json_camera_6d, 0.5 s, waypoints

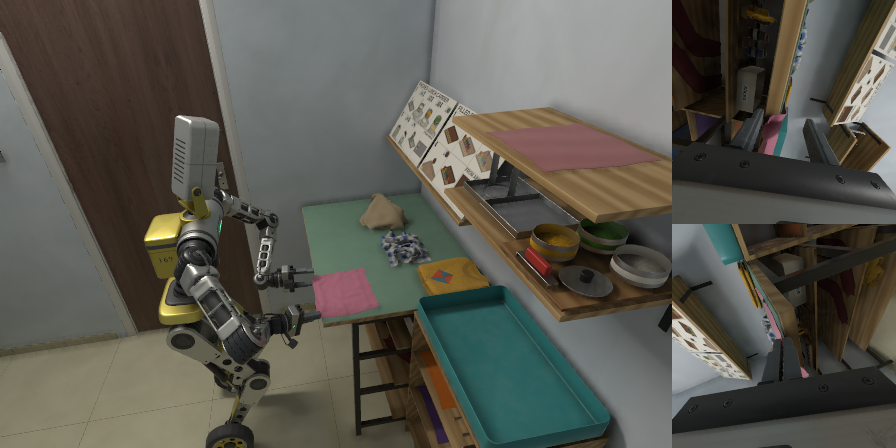R -69 338 1429, 85 -9 52, -21 85 48, 2. L -103 223 1616, 99 -7 9, -1 -85 -52, 56. Base. Camera 1826, -5 -85 -53
{"right": {"position": [-0.069, 0.338, 1.429], "rotation": [0.484, 0.518, -0.705, -0.209, 0.851, 0.482], "gripper": 0.002}, "left": {"position": [-0.103, 0.223, 1.616], "rotation": [-0.113, -0.520, 0.847, -0.009, -0.851, -0.524], "gripper": 0.056}, "base": [0.000, 0.000, 0.000]}

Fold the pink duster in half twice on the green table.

{"right": {"position": [-0.069, 0.338, 1.429], "rotation": [0.484, 0.519, -0.705, -0.209, 0.851, 0.482], "gripper": 0.001}, "left": {"position": [-0.108, 0.212, 1.609], "rotation": [-0.112, -0.518, 0.848, -0.012, -0.852, -0.523], "gripper": 0.044}, "base": [0.000, 0.000, 0.000]}
